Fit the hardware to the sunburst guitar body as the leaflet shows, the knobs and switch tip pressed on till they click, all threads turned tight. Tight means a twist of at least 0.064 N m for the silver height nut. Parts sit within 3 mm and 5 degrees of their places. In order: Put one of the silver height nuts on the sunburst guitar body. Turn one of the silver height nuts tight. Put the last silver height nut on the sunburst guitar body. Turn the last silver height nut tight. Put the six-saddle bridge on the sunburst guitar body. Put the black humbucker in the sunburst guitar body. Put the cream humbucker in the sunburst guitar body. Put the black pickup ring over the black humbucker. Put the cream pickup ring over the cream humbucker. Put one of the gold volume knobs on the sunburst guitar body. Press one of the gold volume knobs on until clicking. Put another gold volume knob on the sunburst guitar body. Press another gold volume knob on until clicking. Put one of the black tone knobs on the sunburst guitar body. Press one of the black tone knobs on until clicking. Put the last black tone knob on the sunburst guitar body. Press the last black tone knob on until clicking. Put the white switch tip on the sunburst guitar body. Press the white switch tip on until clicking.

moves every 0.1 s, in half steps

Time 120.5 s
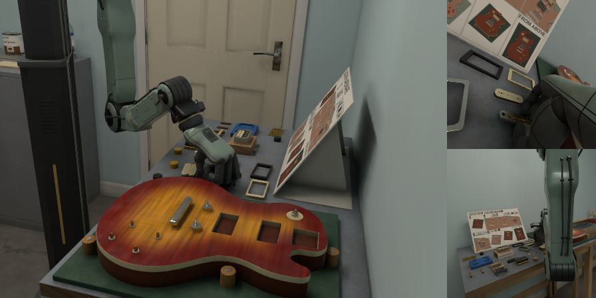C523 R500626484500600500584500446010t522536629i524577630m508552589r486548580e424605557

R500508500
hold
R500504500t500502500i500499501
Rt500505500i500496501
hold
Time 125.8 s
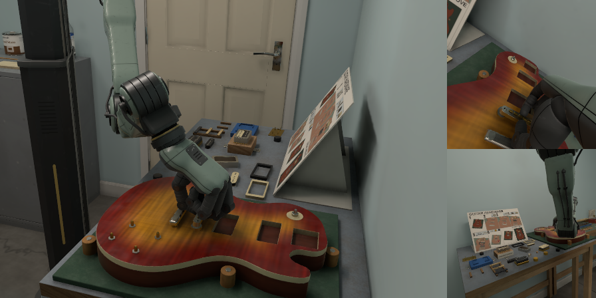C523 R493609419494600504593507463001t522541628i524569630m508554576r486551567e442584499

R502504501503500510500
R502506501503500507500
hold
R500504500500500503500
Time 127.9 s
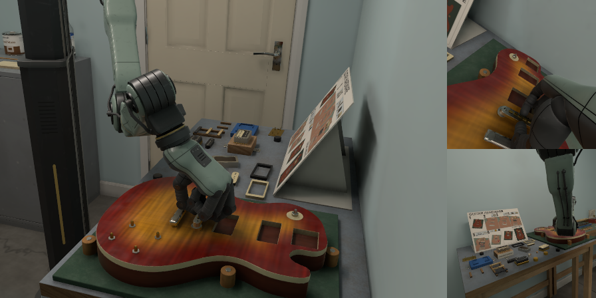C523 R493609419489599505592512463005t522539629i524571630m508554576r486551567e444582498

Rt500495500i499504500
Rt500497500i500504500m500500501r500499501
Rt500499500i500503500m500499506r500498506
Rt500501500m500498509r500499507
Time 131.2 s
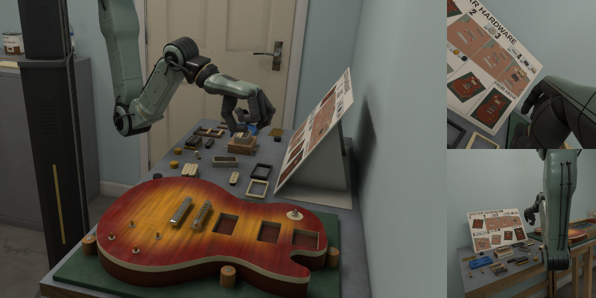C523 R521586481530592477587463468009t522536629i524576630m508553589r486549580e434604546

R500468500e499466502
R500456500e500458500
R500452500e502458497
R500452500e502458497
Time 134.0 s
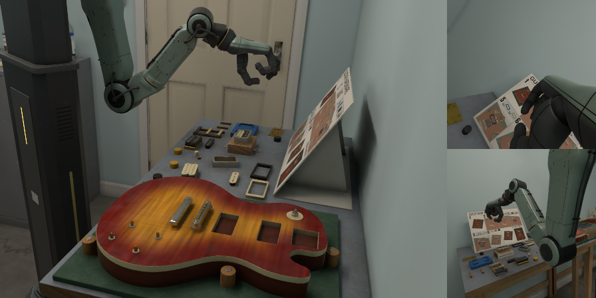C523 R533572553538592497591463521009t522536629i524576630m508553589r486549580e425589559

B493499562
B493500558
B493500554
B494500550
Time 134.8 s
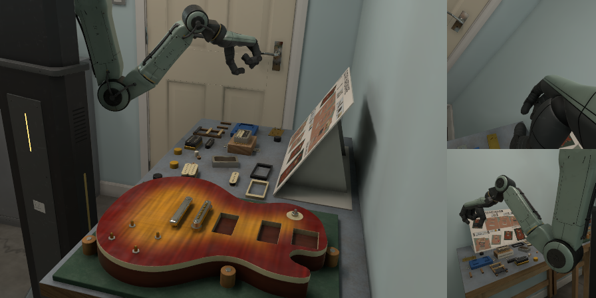C523 R524572587538592508581463545009t522536629i524576630m508553589r486549580e418589563

B498500517
R501500498 B499500509
B498500501
B495500492
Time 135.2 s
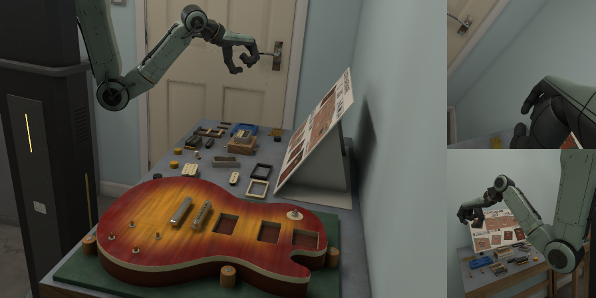C523 R522572591537592509580463548009t522536629i524576630m508553589r486549580e417589563

B488500483
B481500473
R497498493 B475501465
B470501457
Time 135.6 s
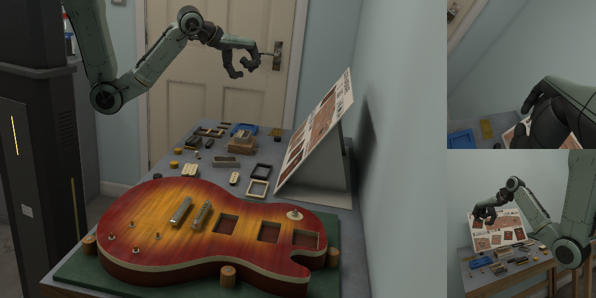C523 R522572569538592505584463539009t522536629i524576630m508553589r486549580e415589554

R500500497 B465501452
B461502446
B458502440
B457502439
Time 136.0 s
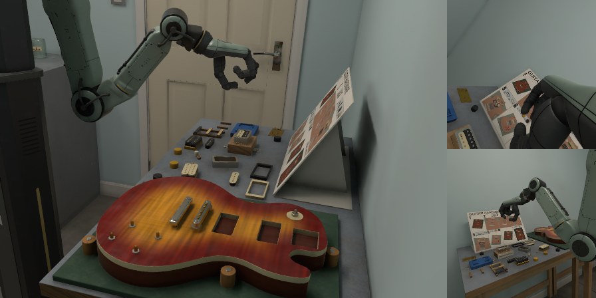C523 R515572531538592499590463524009t522536629i524576630m508553589r486549580e408589536

B457502438
B457503438
B459502441
B462502447
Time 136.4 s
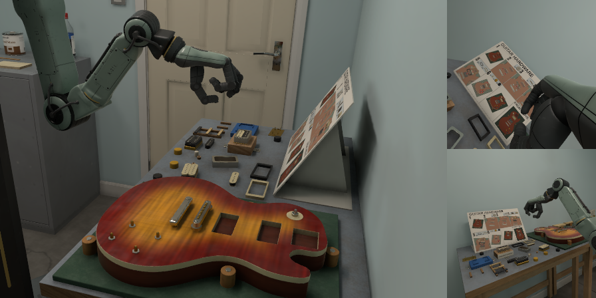C523 R501572492538592492593463507009t522536629i524576630m508553589r486549580e396589516

B465502451
B470502457
B476501466
B482501476
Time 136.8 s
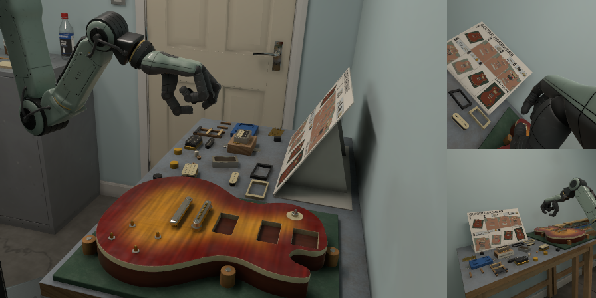C523 R487572467536592487593463496009t522536629i524576630m508553589r486549580e385589504

B488501484
R504500505 B495501492
R502500504
hold
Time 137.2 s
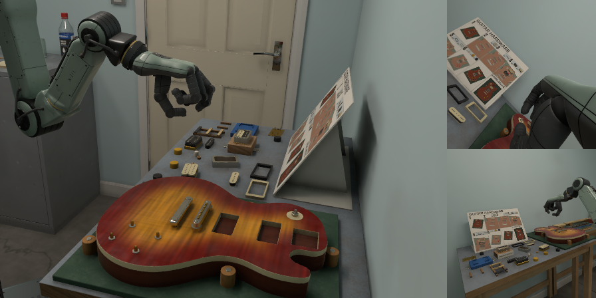C523 R485572465536592486593463494009t522536629i524576630m508553589r486549580e383589502

hold
hold
hold
hold
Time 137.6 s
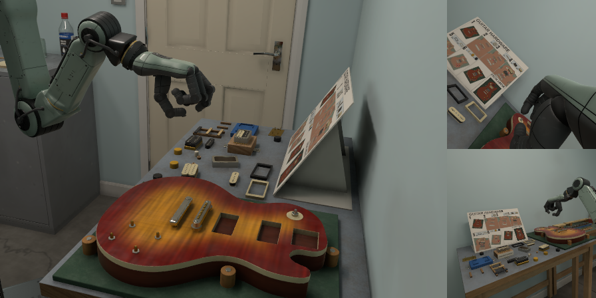C523 R485572464536592486593463494009t522536629i524576630m508553589r486549580e383589502

hold
hold
Rt500497504i498505506
Rt500485515i496518516
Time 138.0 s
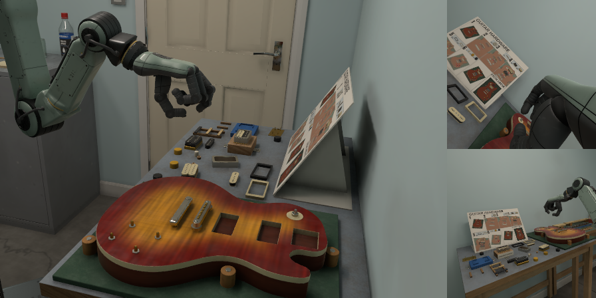C523 R485572464536592486593463494012t522534631i523579634m508553589r486549580e383589502

Rt501470520i496536519
Rt499460515i498541511
Rt498468506i500527503
Rt497481499i500513498
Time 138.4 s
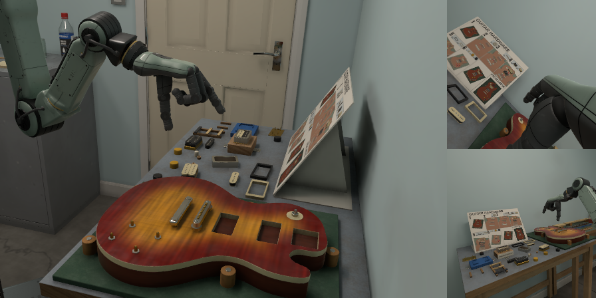C523 R485572464536592486593463494076t521492649i520622649m508553589r486549580e383589502

Rt498491498i500504499
hold
hold
R504500512499496502500t500505501i500499500
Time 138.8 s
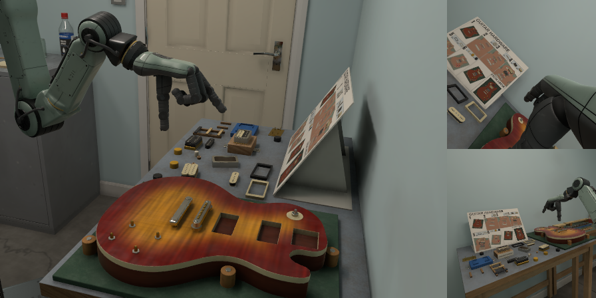C523 R485572464536592486593463494082t519487647i519624649m508553589r486549580e383589502

R508498527499492502500t500509501i500496501
R510498551498486503500t500512501i500493501
R510500576496478502500t500511500i500493500
R503504593496468502500t500511500i500494499
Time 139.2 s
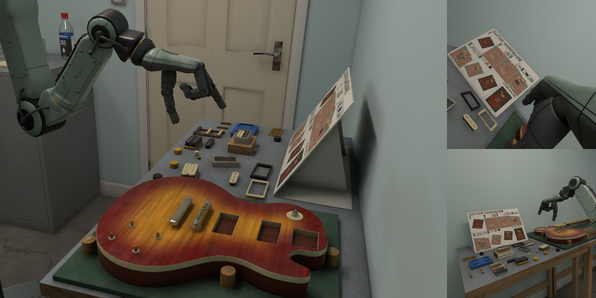C523 R487571475536593488593465505065t520499649i520614651m508553589r486549580e384589503

R495508600495460504500t500505500i500495499
R490512601493456503500t500505500i500494499
R487514601493452503500t500502500i500497500
R484520602492448501500i500496500
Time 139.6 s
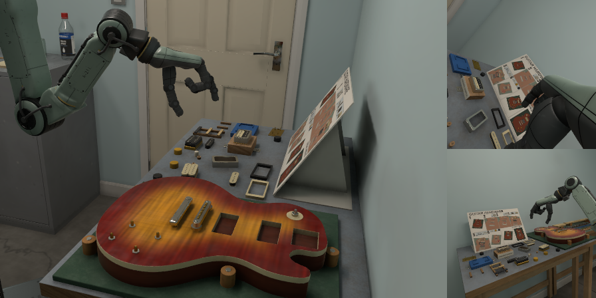C523 R485574501536593495586469541054t520507649i520607650m508553589r486549580e382589506

R483526600492448501500t500503500
R480530597492448501500t500508500i500493500m500500498r500500498
R482534595490448500500t499500500i500499500m499500500r500499500
R483544593487452501500t500498500m500500501
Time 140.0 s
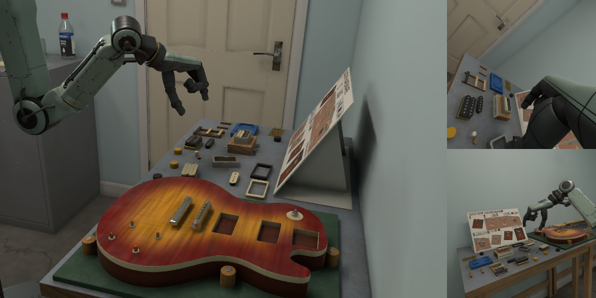C523 R481582523537593501563475573048t519510649i520603650m508553589r486548579e380589508

R482550590484454501500r500500501
R483556583480460501500
R486564576476466500500
R489566563475474497500
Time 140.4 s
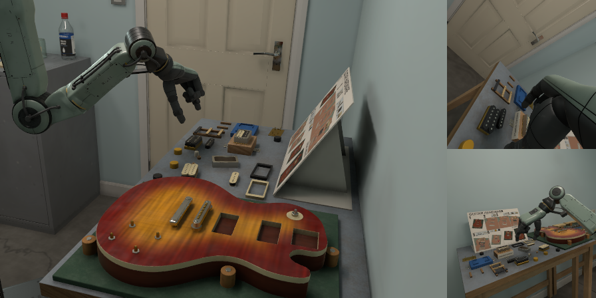C523 R478593539536593496542488590052t520507649i520605650m508553590r486548580e378590510

R491564550479480495500
R496560537485486497500
R501554523490492497500
R504538512494496498500
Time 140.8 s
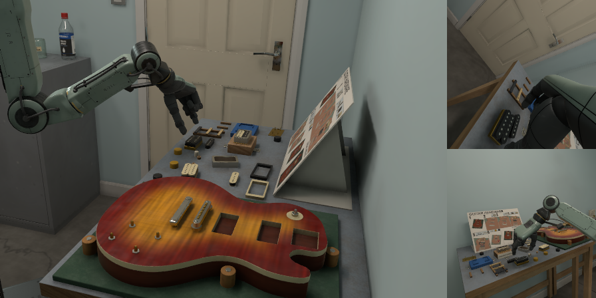C523 R478607547540591487531500595052t520507649i520605650m508553590r486548580e374590511

R504522505
R502510501
hold
hold
hold
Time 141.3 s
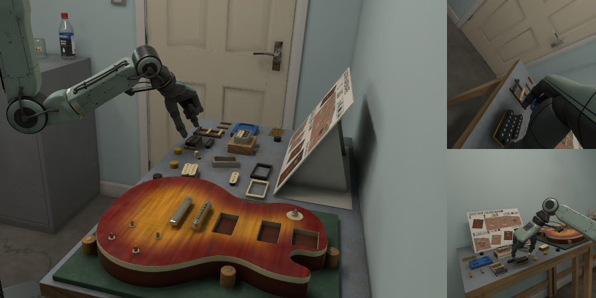C523 R478609548540591487531500595052t520507649i520605650m508553590r486548580e373590511

R503514500
R507526500
R510532500
R510530500
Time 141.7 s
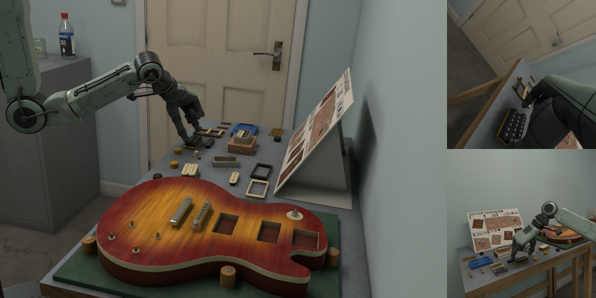C523 R479613548540591487531500595052t520507649i520605650m508553590r486548580e372590511

R508524499
R506516499
R503506500
hold
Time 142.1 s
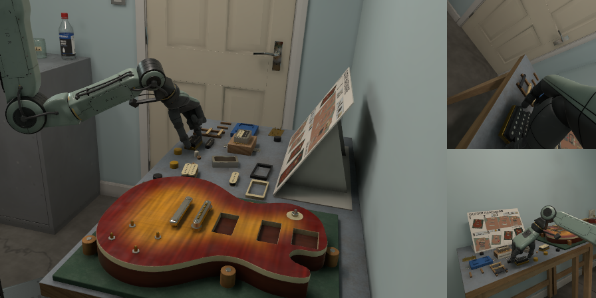C523 R481618548540591487531500595052t520507649i520605650m508553590r486548580e372590511

R500500500
Rt500504500i500498500
Rt500505500i500496500
Rt500505500
Rt500505500i500496500
Rt500504500i500496500
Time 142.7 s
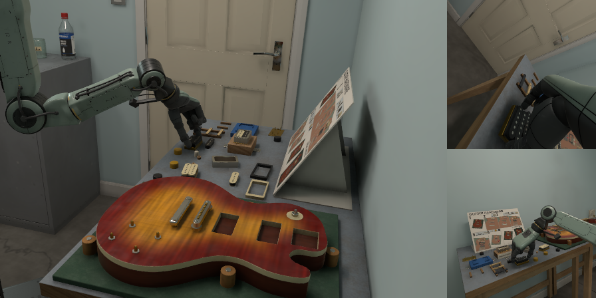C523 R481618547540591487531500595045t520512649i520601650m508553590r486548580e372590511

Rt500504500i500496500
Rt500501500i500499500
Rt500507500i500493500m500500498r500500499
Rt501515499i501486499m500499496r500500496
Rt501520498i502481498
Rm500500496r500500496
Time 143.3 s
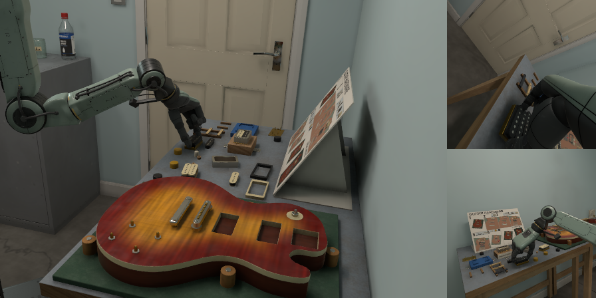C523 R481618548540591487531500595041t520515649i520598650m508552587r486549576e372590511

Rt501521497i502480497m500500496r500500497
Rm500500496r500500497
Rm500500496r500501497
Rm500500496r500501497
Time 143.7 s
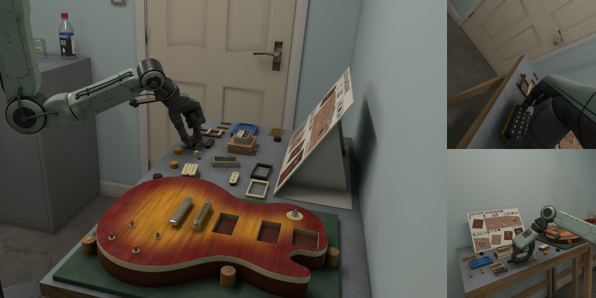C523 R481618548540591487531500595040t520516649i520598650m508552582r486549573e372590511

hold
Ri502480498m500500496r500501497
hold
R498498499
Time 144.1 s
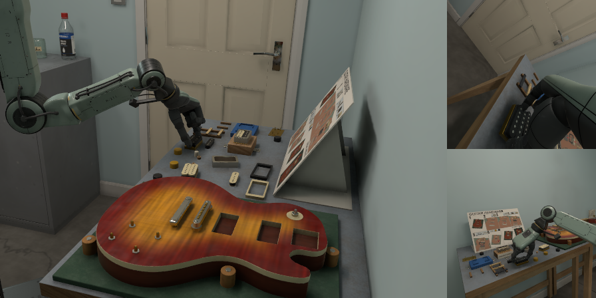C523 R481618548540591487531500595040t520516649i520598650m508552577r486550569e372590511

Rm500502499r500501498
hold
hold
R498490499
R499480494
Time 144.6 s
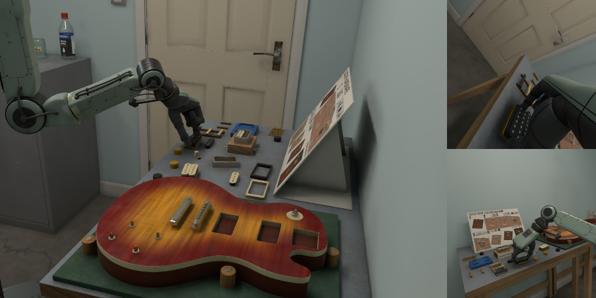C523 R480617547540591487531500595041t520516649i520598650m508554576r486551567e372590511

R502468480503498500500
R506460460504498501500
R517458434508496503500
R531460412509494504500
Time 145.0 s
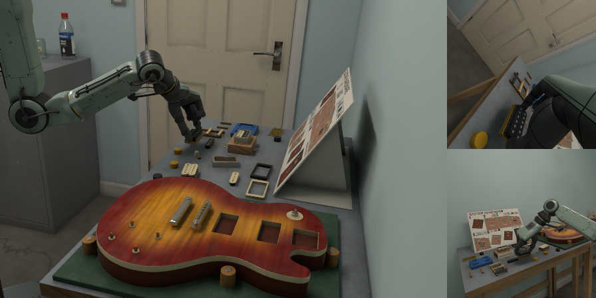C523 R482609539540591492529496596041t520516649i520598650m508554576r486551567e376590510

R536466393508496503500
R537470382506498502500
R535474378502498501500
R535478375
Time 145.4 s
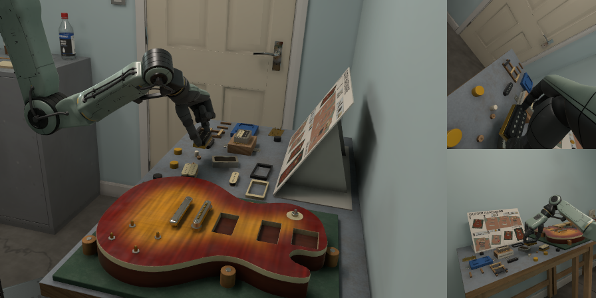C523 R490602514539592498526492596041t520516649i520598650m508554576r486551567e390588505

R535482375494500501500
R532486376492502501500
R530488374489504502500
R530488374487504501500
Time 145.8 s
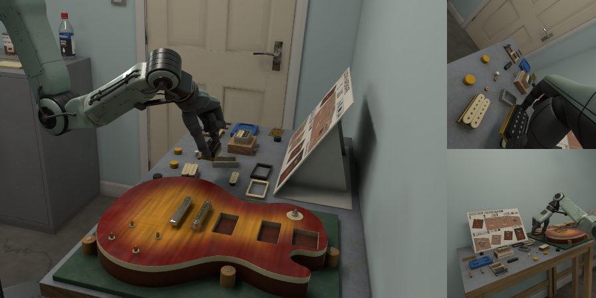C523 R497599486539592493526496596041t520516649i520598650m508554576r486551567e402583494

R528490375488502499500
R526492374490502500500
R524494373492502501500
R522494373493502500500
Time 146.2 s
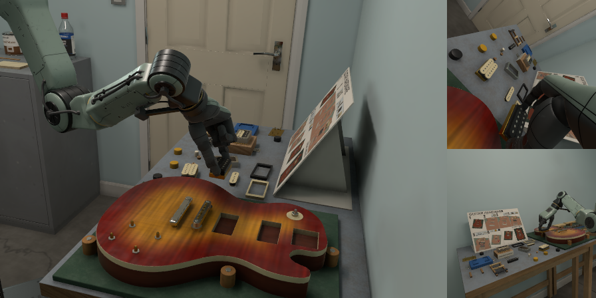C523 R502597457538592487527502596041t520516649i520598650m508554576r486551567e412575480

R519496376
R515496378498500499500
R508498388500498497500
R502502401502498497500
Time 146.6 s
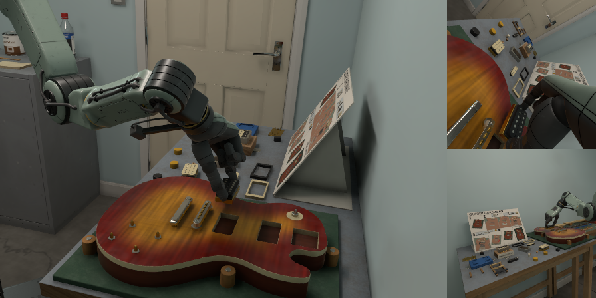C523 R505597430539591487527502596041t520516649i520598650m508554576r486551567e419564464

R497508422502498497500
R494514447501498498500
R495516472
R496514488
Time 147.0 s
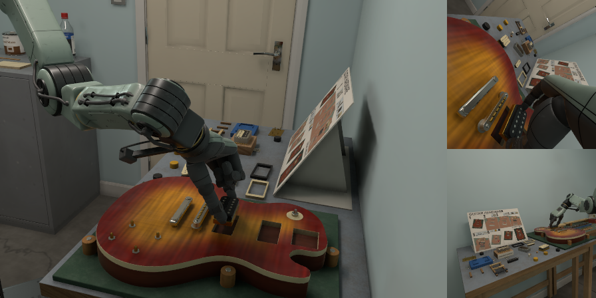C523 R504600417541591490525500597041t520516649i520598650m508554576r486551567e420557455

R500508497
R500502500
hold
hold
R499500502
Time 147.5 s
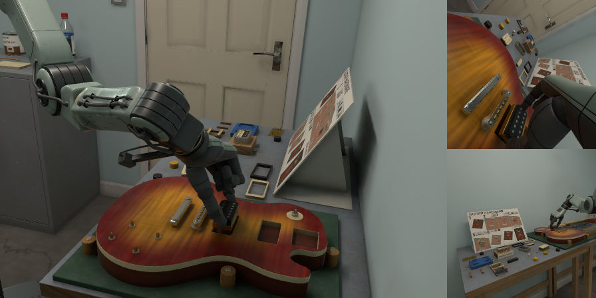C523 R504601417541591489525500597041t520516649i520598650m508554576r486551567e420557455

R500506503499502502500
R500510503
R499510502
R497510500
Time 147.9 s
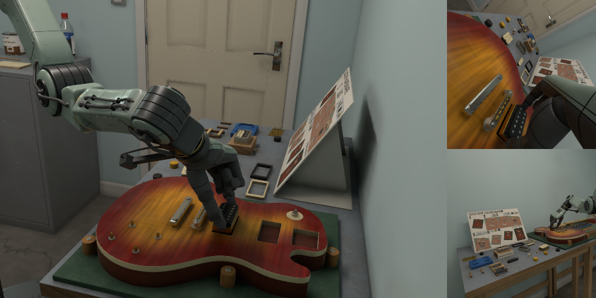C523 R504603417540591488526501597041t520516649i520598650m508554576r486551567e420558456

R497510500
R500508500
R500510500
R500510500
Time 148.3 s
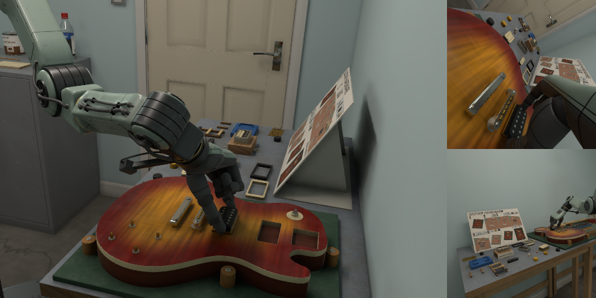C523 R504605417540591488526501597041t519516649i520598650m508554576r486551567e420558456

hold
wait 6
R500498500t502518498i502480498r500501500
Rt501509499i501491499
R500496500t499500500i499500500r500499500
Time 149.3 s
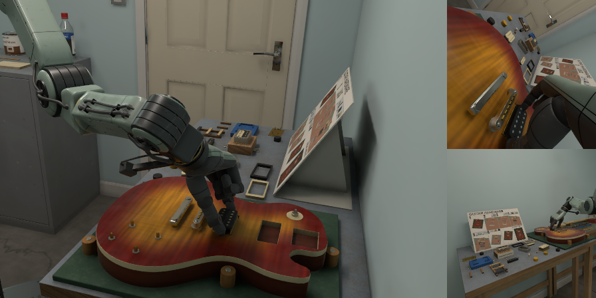C523 R504606417540591489526501597041t520516649i520598650m508554576r486552567e420558456

Rt500499500i500501500r500499500
R500496500
Rt500499500i501500500
Rt500499500i500501500
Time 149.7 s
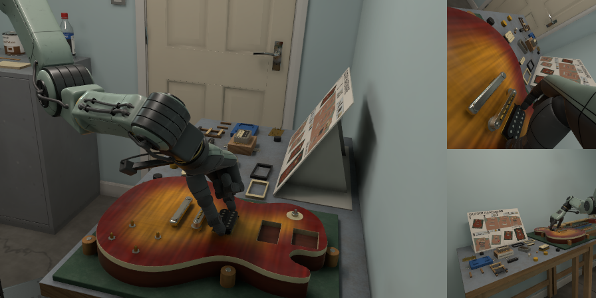C523 R504605417540591488526501597044t519514649i520600650m508554576r486551567e420558456

Rt500494500i500505500m500500501r500500501
Rt500493500i500506500m500499506r500498506
Ri500504500m500500507r500498509
R499500502i500501500m500500507r500498509
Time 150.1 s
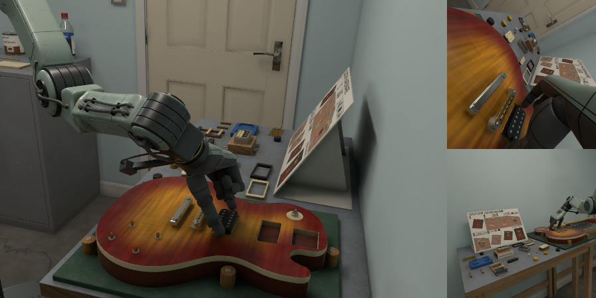C523 R504605417540591488526501597052t519508649i520606650m508553581r486549573e420558456

Rm500500507r500499506
Rm500499506r500500504
hold
hold
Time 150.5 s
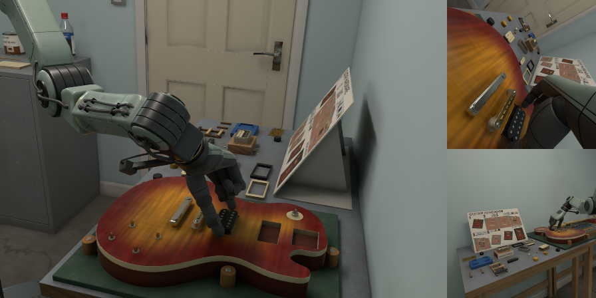C523 R504605417540591488526501597053t519507649i520606650m508553589r486548579e420558456

R500492500
R499482504499502502500m500500501
R497472515500510503500
R493466527502520504500
